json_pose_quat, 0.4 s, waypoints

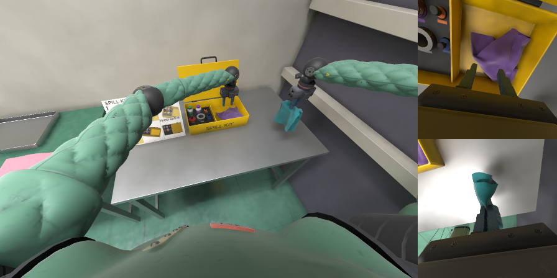R 711 -532 247, 0 0 -100, 15 -99 0, 4. L 908 -213 137, 0 0 -100, 14 -99 0, 46. Base. Head -5 52. Camera 141 -15 753, 61 -5 -79, -9 -100 0
{"right": {"position": [0.711, -0.532, 0.247], "rotation": [0.000, 0.997, 0.076, 0.000], "gripper": 0.004}, "left": {"position": [0.908, -0.213, 0.137], "rotation": [0.001, -0.997, -0.072, 0.000], "gripper": 0.046}, "base": [0.000, 0.000, 0.000], "head": [-0.090, 0.905]}

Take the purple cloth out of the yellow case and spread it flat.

{"right": {"position": [0.713, -0.507, 0.247], "rotation": [0.000, 0.996, 0.087, 0.000], "gripper": 0.006}, "left": {"position": [0.901, -0.184, 0.137], "rotation": [0.001, -0.996, -0.085, 0.000]}, "base": [0.010, -0.006, -0.019]}
